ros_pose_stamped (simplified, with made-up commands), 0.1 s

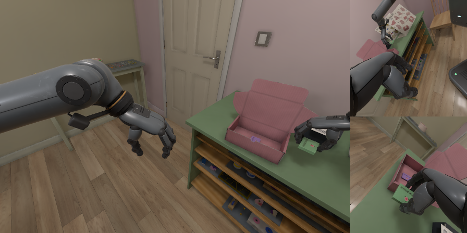R 510 -513 928, 0 0 -100, 77 64 0, 44, tips 17 15 124, 26 75 125, 6 76 125, -15 75 121. L 406 51 1020, -1 0 -100, 0 100 0, 50, tips 17 -14 123, 27 -80 125, 6 -81 124, -16 -80 121. Base. Camera 140 -2 1316, 82 -2 -57, -3 -100 0
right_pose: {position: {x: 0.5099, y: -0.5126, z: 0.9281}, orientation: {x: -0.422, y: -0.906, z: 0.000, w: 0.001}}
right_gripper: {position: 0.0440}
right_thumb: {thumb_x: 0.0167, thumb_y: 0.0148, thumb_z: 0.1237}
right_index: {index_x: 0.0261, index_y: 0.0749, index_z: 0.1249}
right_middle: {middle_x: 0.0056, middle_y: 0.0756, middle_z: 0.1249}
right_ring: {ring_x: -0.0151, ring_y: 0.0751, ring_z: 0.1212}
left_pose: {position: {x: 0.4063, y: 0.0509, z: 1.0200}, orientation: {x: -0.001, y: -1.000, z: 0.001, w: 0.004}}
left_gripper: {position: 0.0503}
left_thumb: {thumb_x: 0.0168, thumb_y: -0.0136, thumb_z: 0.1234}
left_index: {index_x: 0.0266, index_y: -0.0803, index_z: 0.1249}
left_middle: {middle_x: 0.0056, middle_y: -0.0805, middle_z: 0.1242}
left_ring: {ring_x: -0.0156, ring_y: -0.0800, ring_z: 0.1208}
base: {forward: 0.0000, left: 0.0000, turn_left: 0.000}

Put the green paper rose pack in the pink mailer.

right_pose: {position: {x: 0.5075, y: -0.5134, z: 0.9289}, orientation: {x: -0.423, y: -0.906, z: -0.001, w: 0.000}}
right_gripper: {position: 0.0289}
right_thumb: {thumb_x: 0.0174, thumb_y: 0.0257, thumb_z: 0.1227}
right_index: {index_x: 0.0262, index_y: 0.0695, index_z: 0.1242}
right_middle: {middle_x: 0.0056, middle_y: 0.0733, middle_z: 0.1245}
right_ring: {ring_x: -0.0151, ring_y: 0.0725, ring_z: 0.1202}
left_pose: {position: {x: 0.4045, y: 0.0499, z: 1.0208}, orientation: {x: -0.001, y: -1.000, z: 0.001, w: 0.003}}
left_gripper: {position: 0.0504}
left_thumb: {thumb_x: 0.0169, thumb_y: -0.0138, thumb_z: 0.1234}
left_index: {index_x: 0.0271, index_y: -0.0803, index_z: 0.1249}
left_middle: {middle_x: 0.0056, middle_y: -0.0810, middle_z: 0.1242}
left_ring: {ring_x: -0.0155, ring_y: -0.0799, ring_z: 0.1214}
base: {forward: 0.0107, left: 0.0002, turn_left: 0.038}
